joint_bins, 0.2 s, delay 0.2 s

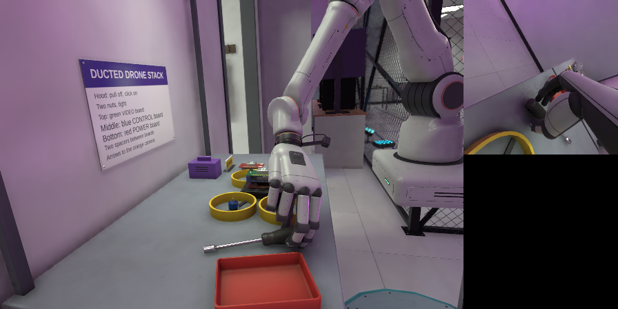R joints -25 22 126 59 48 -165, 429 329 887, 22 13 -97, -38 92 4, 47, tips 22 32 176, 34 101 179, 9 101 178, -14 57 93, -30 55 84. Torso joints 562. Base. Camera 383 887 1215, 28 -93 -25, -96 -27 -8

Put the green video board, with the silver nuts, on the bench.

128 122 126 119 131 138 82 128 130 128 128 125 127 128 125 128 128 128 128 128 128 128 128 128 128 128
